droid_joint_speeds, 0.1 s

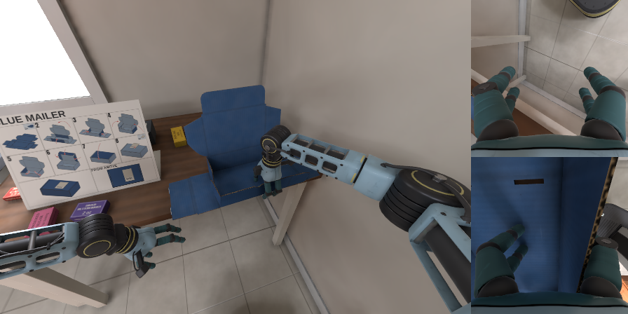R joints 80 20 -89 73 -99 83 31, 545 -74 794, 4 2 -100, -92 -38 -4, 60, tips 18 -43 130, 19 33 131, -19 33 131, -19 -44 130. L joints -47 92 9 134 64 -37 -2, 337 243 728, 25 -35 -90, -54 73 -43, 99, tips 19 58 131, 19 -58 131, -19 -58 131, -19 58 131. Torso joints 603. Base. Head 4 42. Camera 132 8 1310, 74 5 -67, 7 -100 0

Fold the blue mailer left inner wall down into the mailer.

[-0.02, 0.00, -0.01, 0.00, -0.01, -0.02, 0.00, 0.62, 0.000, 0.000, 0.000, 0.000, 0.000, 0.000, 0.000, 0.000, 0.000, 0.000, 0.000, 0.000, -0.07, 0.12, -0.01, -0.02, -0.05, 0.12, 0.11, 0.11, 0.000, 0.000, 0.000, 0.000, 0.000, 0.000, 0.000, 0.000, 0.000, 0.000, 0.000, 0.000, 0.012, 0.000, 0.000, 0.00, 0.00, 0.00]
